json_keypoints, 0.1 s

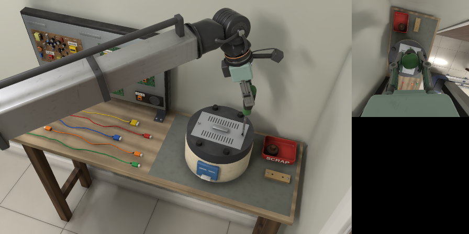R 710 -638 315, 8 -32 -95, -96 -27 1, 32. Base. Camera -15 -709 986, 63 25 -73, 37 -93 0
{"arm": {"points": [699.8, -600.3, 428.5, 735.0, -631.0, 315.0, 684.8, -645.3, 315.2]}, "base": [0.0, 0.0, 0.000]}

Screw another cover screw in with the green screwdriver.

{"arm": {"points": [727.4, -602.3, 426.5, 721.4, -642.1, 313.0, 702.8, -634.6, 313.2]}, "base": [-0.2, 0.0, 0.000]}
